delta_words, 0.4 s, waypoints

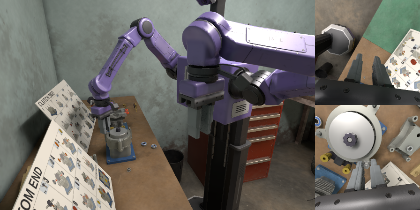R -246 412 807, 0 100 0, -47 0 -88, 17. L 97 216 418, 0 100 0, -82 0 -57, 26. Base. Camera 534, 0 34 94, 100 1 0

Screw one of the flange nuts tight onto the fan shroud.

R near 1 tipaway 0 close 17 L right 0 tipaway 0 B500500500
